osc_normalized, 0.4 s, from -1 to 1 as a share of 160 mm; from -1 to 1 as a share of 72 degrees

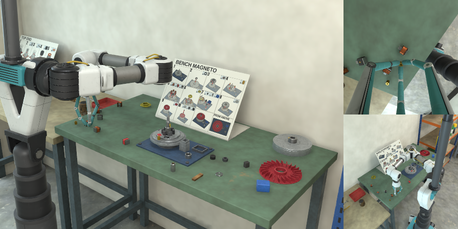R 353 3 33, 1 0 -100, -99 17 -1, 8, tips 0 -10 199, 9 5 199, -9 5 199. Base. Camera -921 -1222 791, 79 49 -38, 53 -85 1

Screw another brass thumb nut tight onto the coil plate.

[0.090, -0.524, 0.299, 0.002, 0.001, 0.398, 1.00, 0.000, 0.000, 0.000, 0.000, 0.000, 0.000, 0.000, 0.000, 0.000, 0.000, 0.000, 0.000]
